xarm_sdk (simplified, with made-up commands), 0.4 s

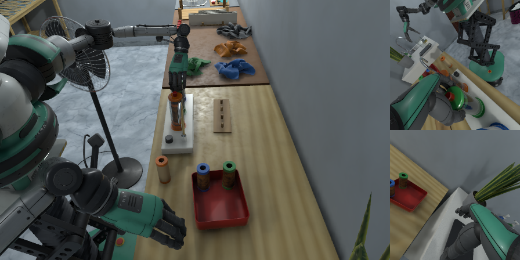R 421 -251 304, 0 0 -100, 100 0 0, 96, tips 15 -12 123, 21 106 124, 4 106 125, -13 107 122, -28 104 102. L 423 479 183, 0 0 -100, 24 97 0, 50, tips 16 -14 125, 21 -80 126, 4 -79 126, -13 -72 121, -27 -74 109. Base. Camera 532 -521 806, -3 75 -66, 100 0 -4
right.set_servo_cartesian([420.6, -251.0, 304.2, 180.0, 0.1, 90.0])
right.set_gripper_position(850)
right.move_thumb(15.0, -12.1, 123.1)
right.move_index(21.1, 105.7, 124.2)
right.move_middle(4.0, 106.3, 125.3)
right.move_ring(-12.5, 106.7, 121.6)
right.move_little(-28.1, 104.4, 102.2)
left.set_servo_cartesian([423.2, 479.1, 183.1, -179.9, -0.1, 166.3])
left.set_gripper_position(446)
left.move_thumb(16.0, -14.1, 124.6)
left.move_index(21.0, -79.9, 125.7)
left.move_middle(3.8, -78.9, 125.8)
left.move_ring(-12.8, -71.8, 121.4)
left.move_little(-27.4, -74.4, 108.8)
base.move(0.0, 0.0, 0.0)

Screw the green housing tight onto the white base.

right.set_servo_cartesian([421.1, -251.4, 304.0, 180.0, 0.0, 90.0])
right.move_thumb(14.9, -12.0, 123.1)
left.set_servo_cartesian([424.0, 478.3, 184.6, -180.0, -0.7, 149.6])
left.set_gripper_position(473)
left.move_thumb(16.2, -11.7, 124.6)
left.move_index(21.2, -81.3, 125.8)
left.move_middle(3.8, -80.7, 125.9)
left.move_ring(-12.8, -73.3, 121.4)
left.move_little(-27.4, -75.9, 108.8)
base.move(0.1, 0.0, 0.0)
